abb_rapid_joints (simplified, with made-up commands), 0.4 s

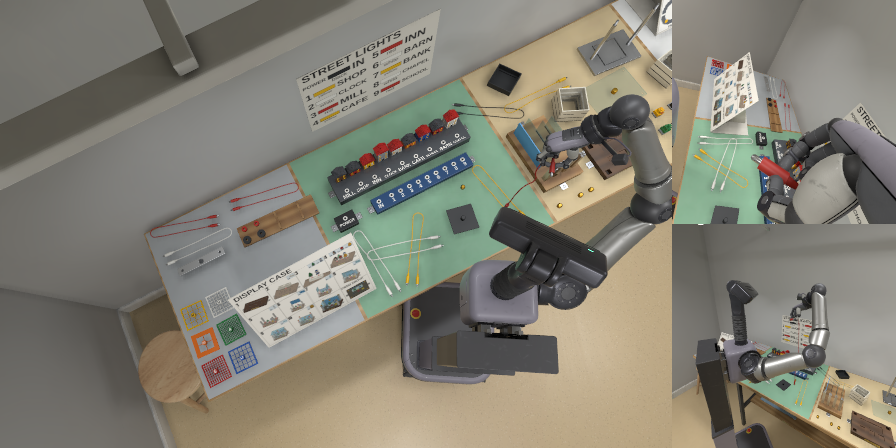R joints 122 44 116 84 -33 -105 -2, 318 -85 586, -32 4 -95, 13 99 0, 2, tips 16 28 90, 16 46 91, 5 38 53, -8 37 47. Torso joints 826. Base. Camera -140 289 1687, 26 10 -96, 6 -99 -9
MoveAbsJ [121.7,43.8,116.2,83.8,-33.3,-105.2,-1.9], v10, fine, tool0;
g_MoveTo 1.7;
Set_thumb [15.9,28.1,90.3];
Set_index [15.6,46.4,91.2];
Set_middle [5.3,38.4,52.6];
Set_ring [-8.4,36.8,47.0];
Set_torso [825.6];
Set_base [0.0,0.0,0.0];

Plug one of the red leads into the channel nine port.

MoveAbsJ [120.8,44.1,116.4,84.7,-33.2,-105.0,-3.4], v10, fine, tool0;
g_MoveTo 0.0;
Set_thumb [17.0,38.1,85.5];
Set_index [17.7,37.4,86.0];
Set_middle [5.3,38.4,52.8];
Set_ring [-8.3,36.8,47.0];
